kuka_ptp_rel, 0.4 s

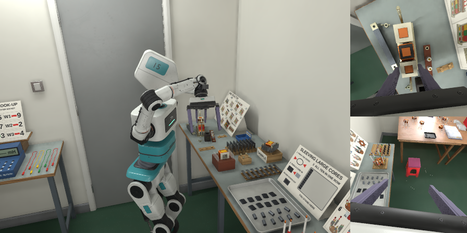R joints 153 24 -117 95 109 -113 114, 429 -257 466, 27 -58 -77, -91 -42 0, 128. L joints 73 125 -82 112 97 -80 96, 182 590 122, 0 0 -100, 95 32 0, 58. Torso joints 356. Base. Camera 728 -1478 1060, -33 86 -38, 94 33 -5

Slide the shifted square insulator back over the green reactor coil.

L: PTP_REL {A1 -0.03, A2 0.06, A3 0.36, A4 -0.01, A5 0.17, A6 -0.30, A7 -0.02}
L: GRIP(38.9)
